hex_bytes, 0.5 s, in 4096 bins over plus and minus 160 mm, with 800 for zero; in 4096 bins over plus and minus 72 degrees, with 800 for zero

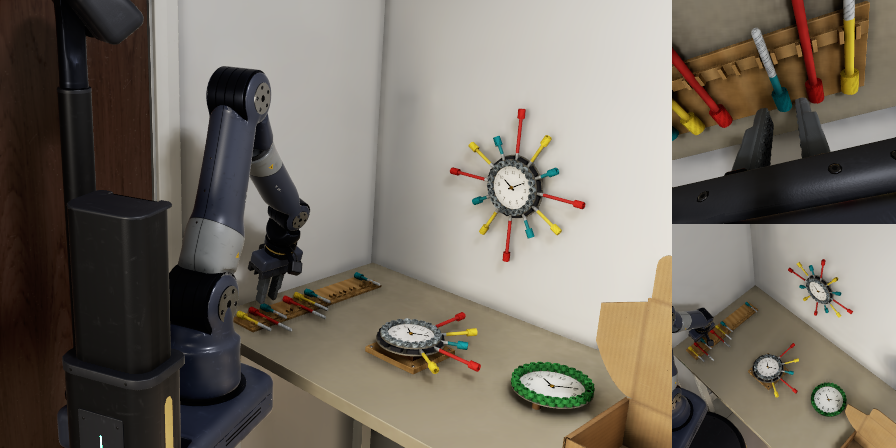R -124 762 1780, -21 95 21, -71 0 -70, 24. Camera 1607, 1 31 95, 100 -4 0

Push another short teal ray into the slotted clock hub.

7FE7F8923800800800C7D
